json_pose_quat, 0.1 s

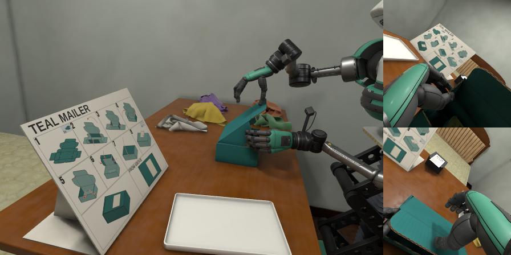R 512 -2 219, 6 0 -100, 100 6 6, 67, tips 15 6 124, 21 89 125, 4 89 125, -12 89 122, -27 90 109. L 492 95 123, 92 -37 -14, -39 -91 -15, 0, tips 17 -42 124, 21 -58 126, 4 -56 126, -12 -53 121, -27 -56 109. Base. Camera 478 1004 434, 23 -92 -32, -96 -26 5
{"right": {"position": [0.512, -0.002, 0.219], "rotation": [0.022, 0.686, 0.727, 0.021], "gripper": 0.067, "thumb": [0.015, 0.006, 0.124], "index": [0.021, 0.089, 0.125], "middle": [0.004, 0.089, 0.125], "ring": [-0.012, 0.089, 0.122], "little": [-0.027, 0.090, 0.109]}, "left": {"position": [0.492, 0.095, 0.123], "rotation": [0.075, 0.729, -0.200, 0.650], "gripper": 0.000, "thumb": [0.017, -0.042, 0.124], "index": [0.021, -0.058, 0.126], "middle": [0.004, -0.056, 0.126], "ring": [-0.012, -0.053, 0.121], "little": [-0.027, -0.056, 0.109]}, "base": [0.000, 0.000, 0.000]}

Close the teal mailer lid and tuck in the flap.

{"right": {"position": [0.513, -0.002, 0.218], "rotation": [0.022, 0.686, 0.727, 0.022], "gripper": 0.070, "thumb": [0.014, 0.004, 0.124], "ring": [-0.012, 0.090, 0.122], "little": [-0.027, 0.091, 0.109]}, "left": {"rotation": [0.077, 0.729, -0.201, 0.650], "thumb": [0.017, -0.044, 0.123], "index": [0.021, -0.057, 0.126], "little": [-0.028, -0.055, 0.109]}}
